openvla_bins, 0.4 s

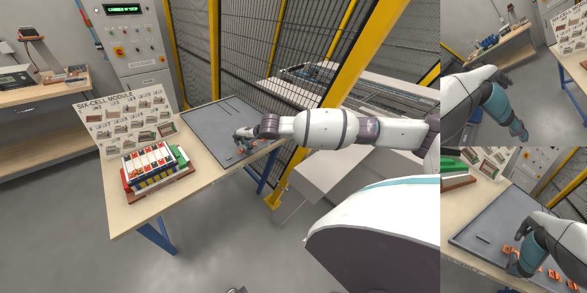R 116 10 799, -1 67 74, -54 -63 57, 19, tips 24 31 133, 25 86 135, 9 54 93. L -627 205 202, 0 69 72, 74 48 -46, 119, tips 21 14 152, 30 -130 154, 6 -130 154. Base. Head -28 46. Camera 618, 0 -70 -72

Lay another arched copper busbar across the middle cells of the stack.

132 128 131 128 128 128 42 128 128 128 128 128 128 128 128 128 128 128 128 128 128 128 255 128 128 128 128 128 128 128 128 128 128 128 128 128 128
